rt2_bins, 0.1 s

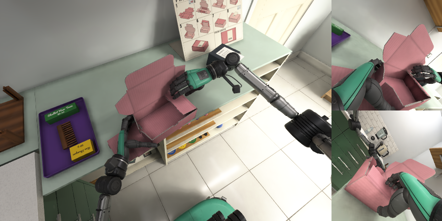R 602 -134 969, 31 50 -81, -11 86 49, 66, tips 15 7 124, 21 87 125, 4 89 125, -13 87 122, -27 89 109. L 553 58 938, 13 -97 -22, -99 -12 -7, 96, tips 16 31 112, 22 -125 111, 4 -124 114, -12 -122 113, -27 -114 94. Base. Camera 271 109 1464, 50 -25 -83, -49 -87 -3

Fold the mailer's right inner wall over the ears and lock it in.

0 128 129 124 119 127 128 139 129 137 127 128 123 128 128 126 128 128 128 128 128 128 128 128 128 128 128 128 128 0 128 128 128 128 128 128 128 128 128 128 128 128 128 128 128 128 128 128
